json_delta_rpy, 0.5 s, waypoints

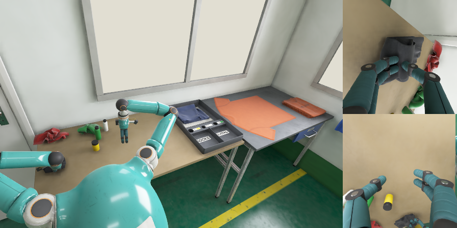R 370 -241 952, -1 0 -100, -89 46 1, 59, tips 0 -39 145, 12 37 147, -12 38 147. L 509 151 835, 67 7 -74, 74 7 67, 6, tips 0 13 145, 12 -11 146, -12 -9 146. Base. Camera -448 132 1727, 62 -56 -55, -63 -77 8

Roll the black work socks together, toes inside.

{"right": {"position": {"x": -0.2, "y": 0.3, "z": -0.1}, "grip": 0.48, "thumb": {"thumb_x": 0.0, "thumb_y": -0.3, "thumb_z": 0.0}, "index": {"index_x": 0.0, "index_y": 0.4, "index_z": 0.0}, "middle": {"middle_x": 0.0, "middle_y": 0.4, "middle_z": 0.0}}, "left": {"position": {"x": 4.6, "y": 0.4, "z": 3.7}, "rotation": {"roll": 0.1, "pitch": -1.4, "yaw": 0.0}, "grip": 0.22, "thumb": {"thumb_x": 0.0, "thumb_y": 10.3, "thumb_z": 0.9}, "index": {"index_x": 0.0, "index_y": -14.4, "index_z": 1.1}, "middle": {"middle_x": 0.0, "middle_y": -16.5, "middle_z": 1.1}}, "base": {"forward": 0.1, "left": 0.0, "turn_left": 0.0}}
